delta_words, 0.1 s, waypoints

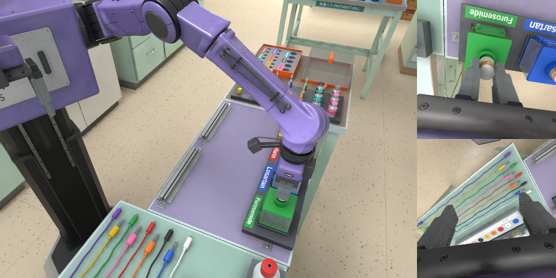R -315 294 368, 0 100 0, 76 0 65, 94. L 183 560 430, 0 100 0, 40 0 92, 22. Base. Camera 704, 0 68 74, 100 0 0

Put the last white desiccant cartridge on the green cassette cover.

R away 1 L down 6 cw 1 tipleft 1 close 22
